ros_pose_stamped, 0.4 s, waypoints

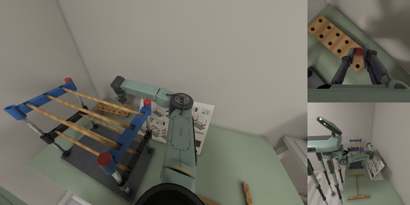R 741 476 123, 37 34 -86, 68 -73 0, 23. Base. Camera 236 29 625, 72 26 -64, 34 -94 0
pose: {position: {x: 0.7405, y: 0.4756, z: 0.1226}, orientation: {x: -0.897, y: -0.355, z: -0.243, w: 0.096}}
gripper: {position: 0.0233}
base: {forward: 0.0000, left: 0.0000, turn_left: 0.000}

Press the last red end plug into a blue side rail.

pose: {position: {x: 0.7266, y: 0.3794, z: 0.2606}, orientation: {x: -0.912, y: -0.319, z: -0.245, w: 0.085}}
gripper: {position: 0.0007}
base: {forward: -0.0002, left: 0.0002, turn_left: 0.000}
